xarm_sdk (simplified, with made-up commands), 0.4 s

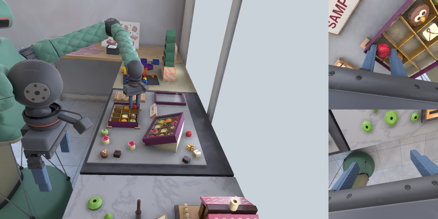R 545 -564 1052, 0 0 -100, 0 -100 0, 110. L 690 60 870, 0 0 -100, -86 -51 0, 28. Base. Camera 745 -923 1428, 10 86 -50, 99 -6 9
right.set_servo_cartesian([545.0, -563.7, 1051.7, -179.9, 0.1, 0.0])
right.set_gripper_position(850)
left.set_servo_cartesian([689.9, 60.5, 870.3, -179.9, -0.1, -59.6])
left.set_gripper_position(218)
base.move(0.0, 0.0, 0.0)

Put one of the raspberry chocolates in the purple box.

right.set_servo_cartesian([544.8, -564.0, 1051.6, -180.0, 0.1, 0.0])
left.set_servo_cartesian([689.9, 60.1, 867.9, -179.9, 0.0, -59.6])
left.set_gripper_position(241)
